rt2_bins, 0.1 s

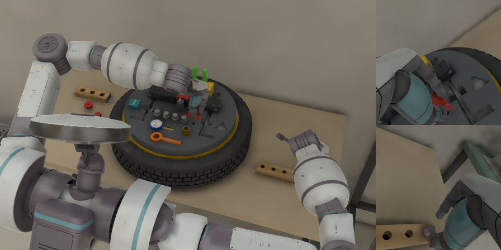R 668 -589 85, 0 -1 -100, 86 -50 0, 18, tips 21 31 153, 23 85 155, 9 55 93. L 675 -148 238, 0 -1 -100, -100 9 0, 19, tips 19 -36 152, 31 -71 154, 5 -81 154. Base. Camera -501 -511 1359, 68 23 -70, 32 -95 0

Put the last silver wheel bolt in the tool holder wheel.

0 128 128 128 128 128 128 215 128 128 128 128 128 128 128 128 128 132 110 127 128 128 132 246 128 128 128 128 128 128 128 128 128 128 128 128
